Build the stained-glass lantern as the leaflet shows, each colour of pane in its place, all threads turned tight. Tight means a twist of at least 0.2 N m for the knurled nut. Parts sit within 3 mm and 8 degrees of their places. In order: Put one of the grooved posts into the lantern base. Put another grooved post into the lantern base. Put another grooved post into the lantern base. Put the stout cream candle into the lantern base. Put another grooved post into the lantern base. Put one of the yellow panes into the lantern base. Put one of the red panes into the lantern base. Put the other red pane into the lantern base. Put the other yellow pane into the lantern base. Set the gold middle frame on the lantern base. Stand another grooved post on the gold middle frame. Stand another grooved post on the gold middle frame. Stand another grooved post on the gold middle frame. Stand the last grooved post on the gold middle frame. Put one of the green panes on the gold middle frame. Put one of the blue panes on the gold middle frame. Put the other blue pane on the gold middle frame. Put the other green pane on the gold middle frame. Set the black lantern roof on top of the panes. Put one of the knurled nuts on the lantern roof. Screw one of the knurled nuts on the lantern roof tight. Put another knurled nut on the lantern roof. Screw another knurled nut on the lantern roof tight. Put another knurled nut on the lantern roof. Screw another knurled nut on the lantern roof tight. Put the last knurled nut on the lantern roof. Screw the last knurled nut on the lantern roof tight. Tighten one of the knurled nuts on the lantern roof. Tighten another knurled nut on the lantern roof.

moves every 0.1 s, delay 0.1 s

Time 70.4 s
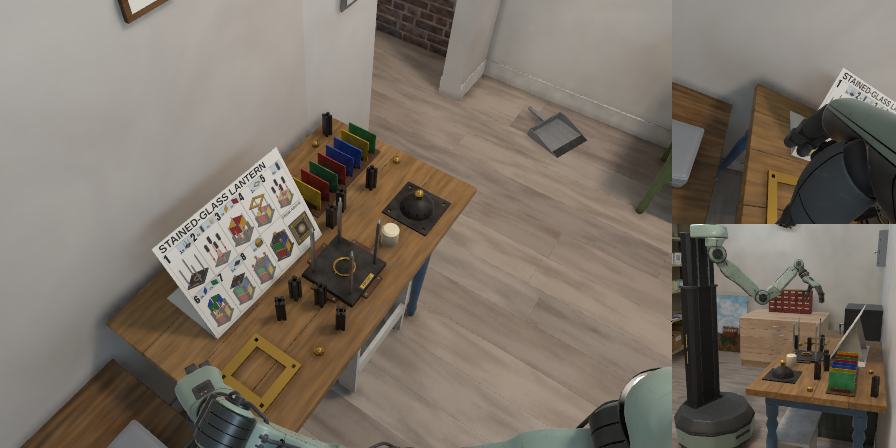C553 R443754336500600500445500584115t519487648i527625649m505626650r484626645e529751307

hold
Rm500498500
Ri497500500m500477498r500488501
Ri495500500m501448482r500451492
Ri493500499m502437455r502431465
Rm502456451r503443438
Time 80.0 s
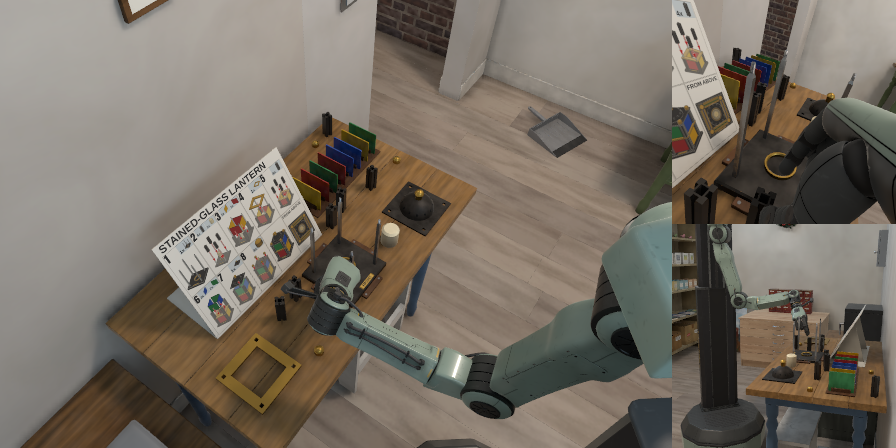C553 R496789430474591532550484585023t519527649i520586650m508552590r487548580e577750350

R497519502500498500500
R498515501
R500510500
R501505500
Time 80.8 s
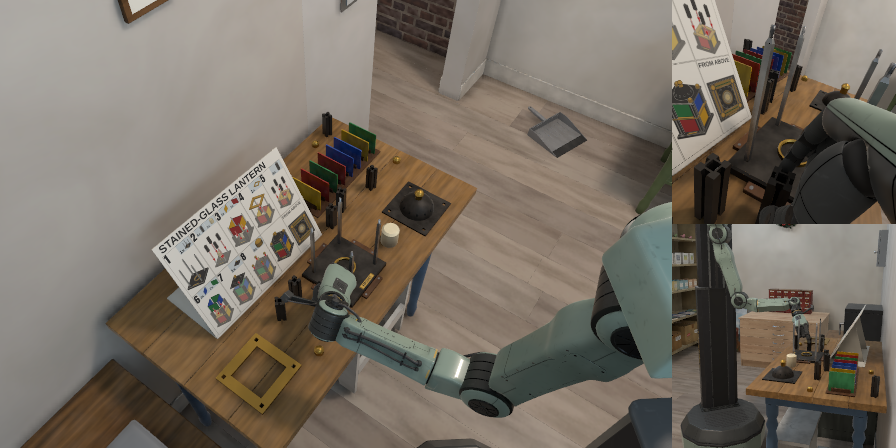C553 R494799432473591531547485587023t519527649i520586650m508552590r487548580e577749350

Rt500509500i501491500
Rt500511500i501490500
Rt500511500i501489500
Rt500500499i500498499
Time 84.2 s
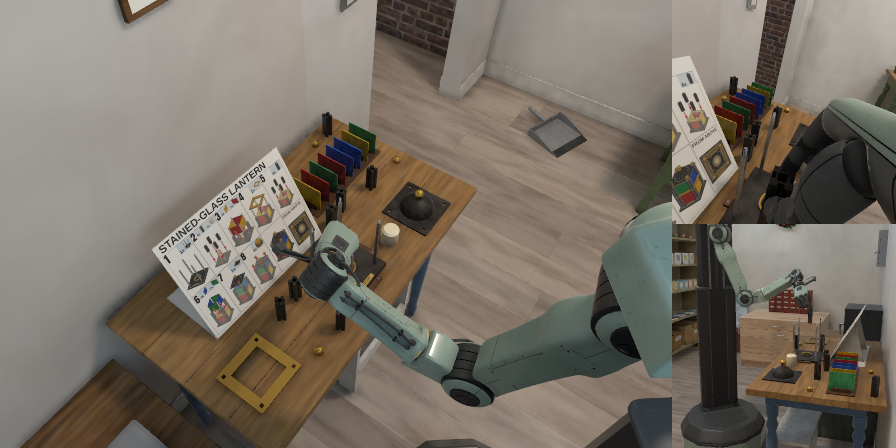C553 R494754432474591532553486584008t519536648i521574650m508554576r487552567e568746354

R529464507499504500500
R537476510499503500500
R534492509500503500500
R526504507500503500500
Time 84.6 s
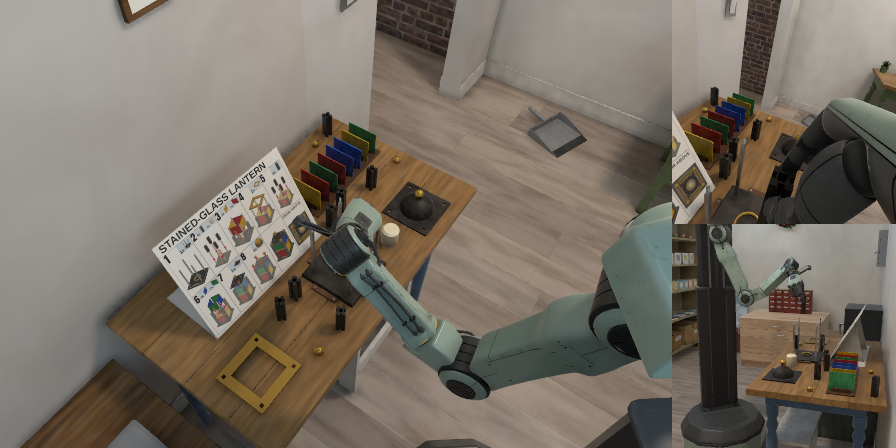C553 R508740435474591532557488581008t519536648i521574650m508554576r487552567e567745357

R514508503
R504509501500501499500
R500506500t504515496i502488496
R500502500
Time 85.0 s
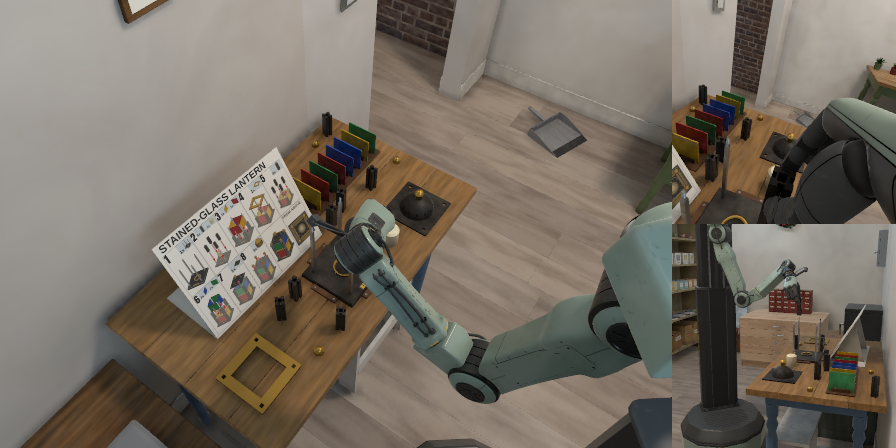C553 R513744436476591532559488580008t519536648i521574650m508554576r487552567e572747356

hold
hold
R500501500
R499503499500500499500
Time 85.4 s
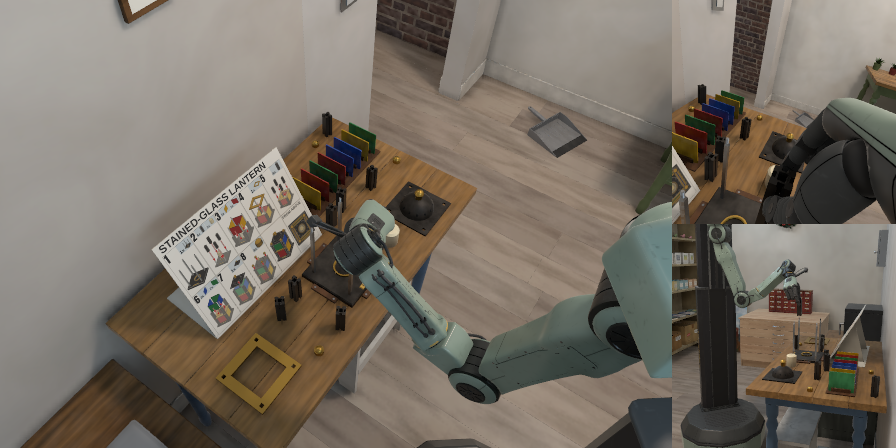C553 R513744436476591532559487580008t520537648i521574649m508554576r487552567e572747356

R499505499
R500505499499500499500
R500505500
R500505500
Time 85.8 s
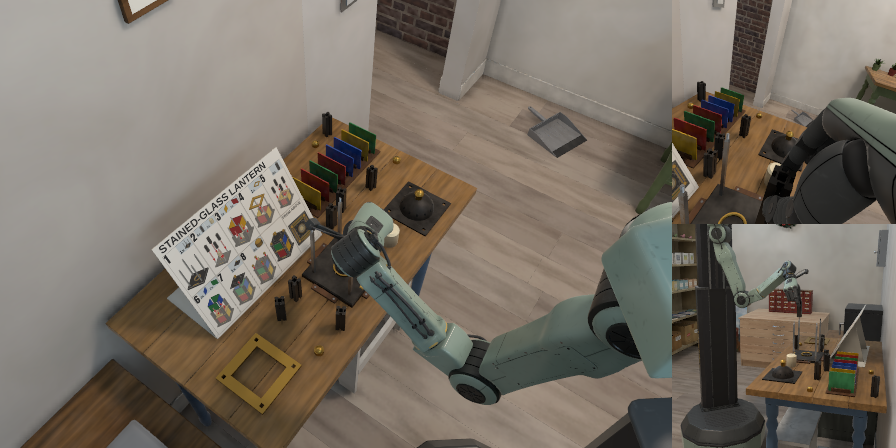C553 R513746436477592532559487580008t520537648i521574649m508554576r487552567e573747356

R500505500
R500505500t501515496
R500505500
R501503500
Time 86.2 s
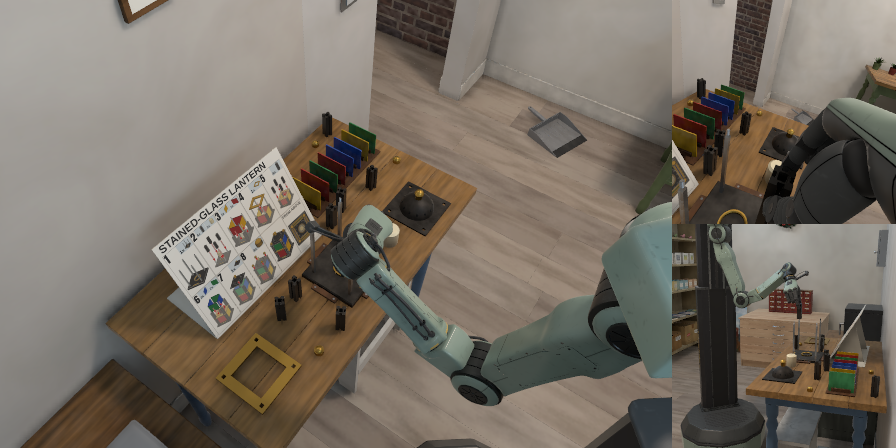C553 R513749436477592531559487580008t520537648i521574649m508554576r487552567e574748355

hold
hold
R500504500
R500511500
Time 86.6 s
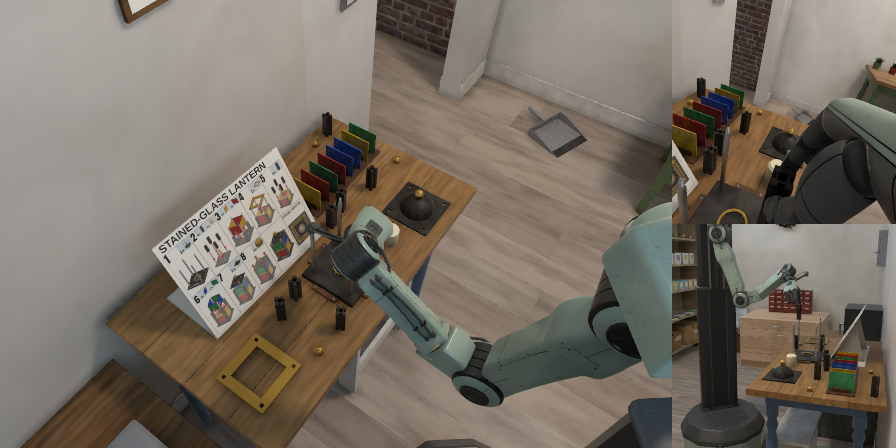C553 R513749436477592532559487580008t519537648i521574650m508554576r487552567e574748355

R500520500
R500528500
R500533499
R500534499
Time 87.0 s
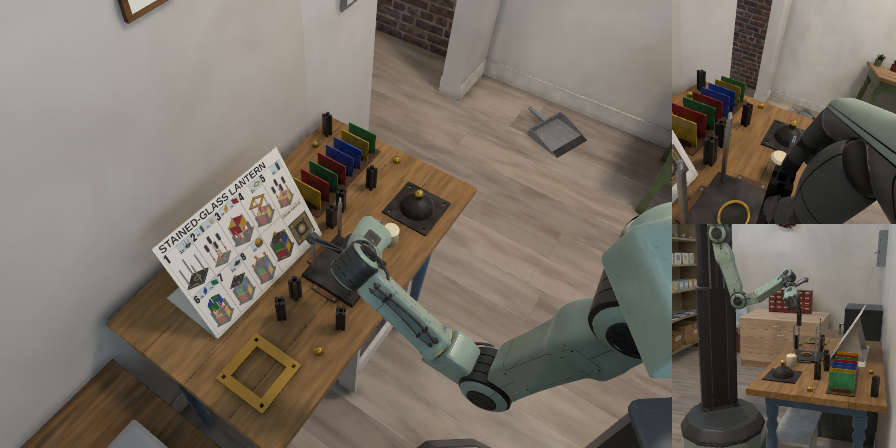C553 R513760436477592532559487580008t519537648i521574650m508554576r487552567e578749353

R500535500
R500534500
R500534500
R500534500
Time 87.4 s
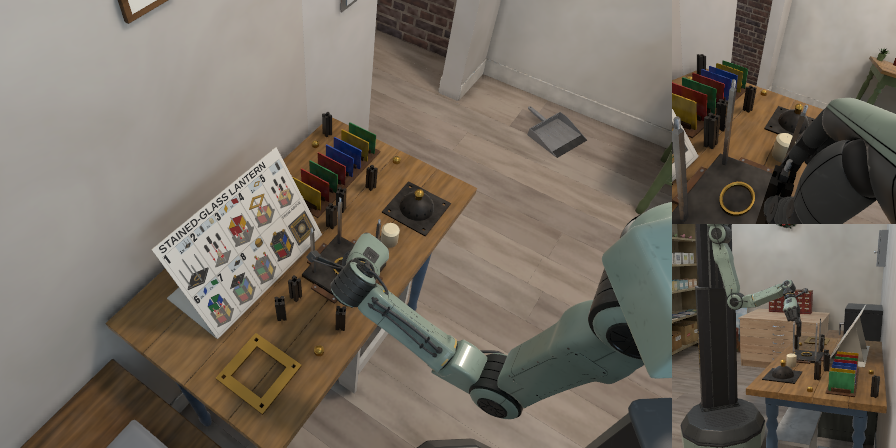C553 R513775436477592532559487580008t519537648i521574650m508554576r487552567e582751350

R500534500
R500532500
R500525500
R500518500
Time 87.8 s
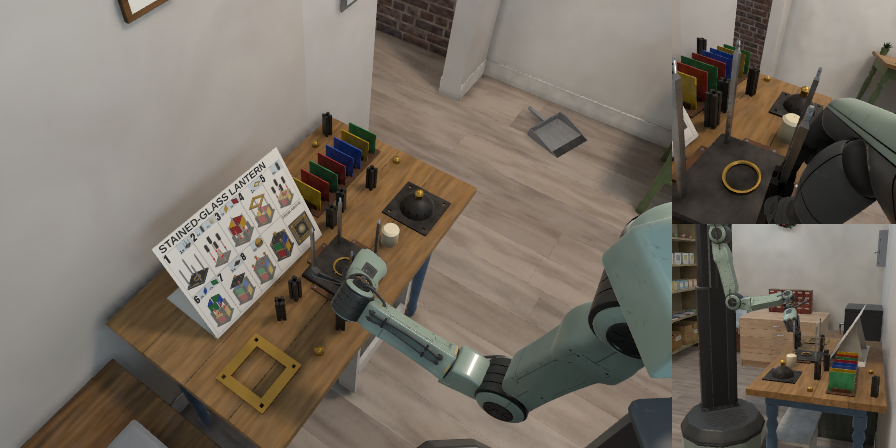C553 R513790436477592532559487580008t519537648i521574650m508554576r487552567e585751349

R500512500
R500508500
R500504500
hold
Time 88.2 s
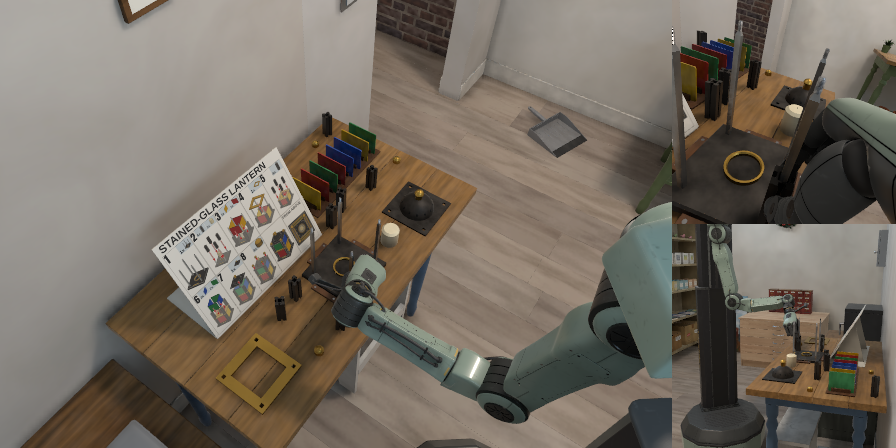C553 R513795436477592532559487580008t519537648i521574650m508554576r487552567e585751349

hold
Rt502507498i501493498
Rt500499500i500499500
Ri500501500
hold
Rt500499500i500501500
hold
Rt500495500i499505500m500500501r500500501
Rt500492500i498509500m500500502r500498505
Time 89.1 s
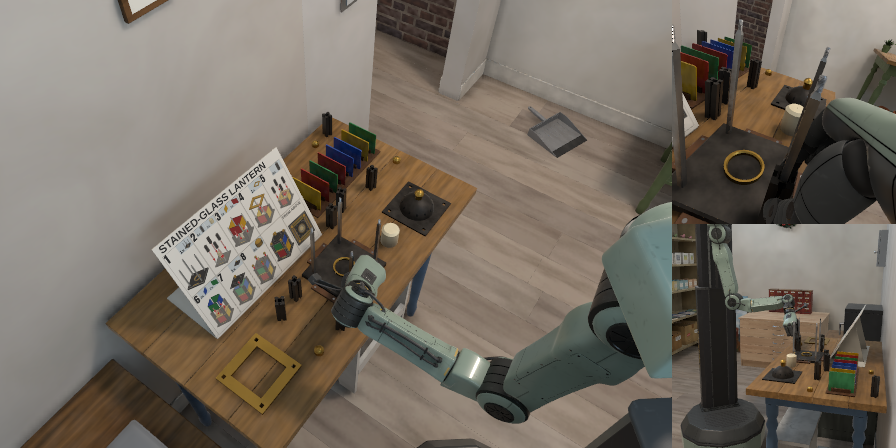C553 R513795436477592532559487580012t519534648i521577650m508554576r487552567e585751349

Ri499508500m500499508r500496508
Ri500504500m500500507r500497508
Rt501499500m500500507r500499506
Rm500501504r500500504
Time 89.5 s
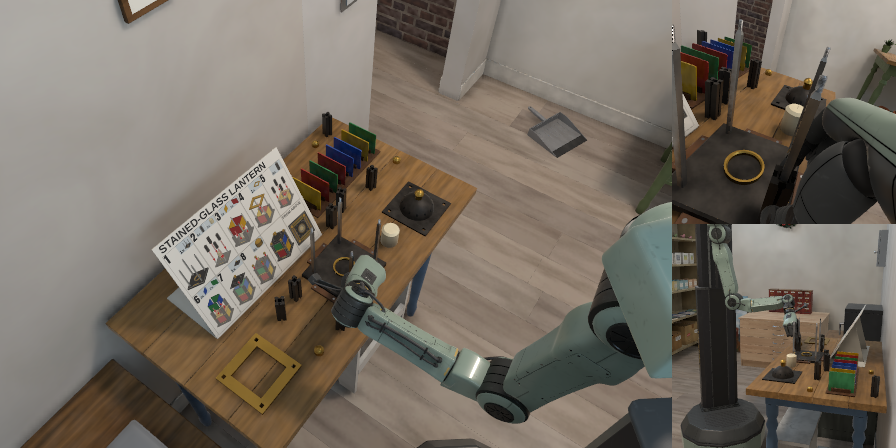C553 R513795436477592532559487580023t519527648i520586650m508553583r487548576e585751349

Rm500500503r500500503
Rm500500503
hold
Rm500500502
hold
R500497500500499500500
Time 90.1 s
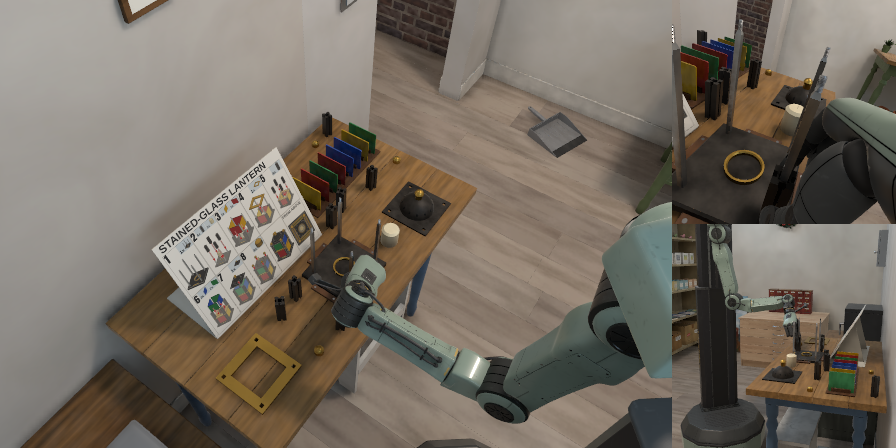C553 R513795436477592532559487580023t520527648i520586650m508553589r487548579e585751349

R500492500500497499500m500500501
R501484500499494498500
R501473501498491496500
R500462501497488495500
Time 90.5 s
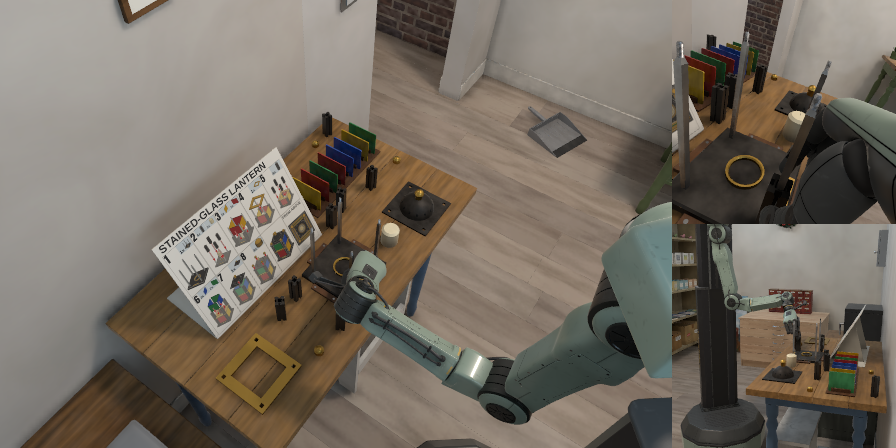C553 R513790436477593529553487584023t520527648i520586650m508553590r487548579e586752348

R499455501496486494500
R499451501496484493500
R499449502496484493500
R497452500496484494500
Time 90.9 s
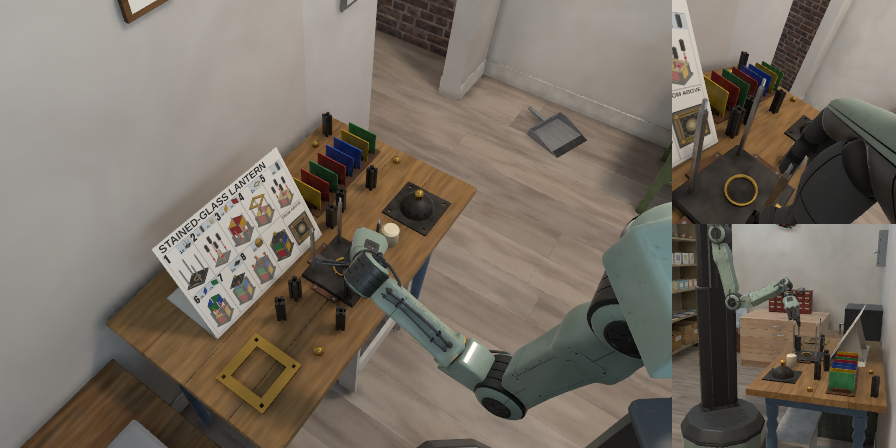C553 R513770436481596519531488594023t520527648i520586650m508553590r487548579e585751350

R492457497496483493500
R483465493496483492500
R472475488497484492500
R464485487498484493500
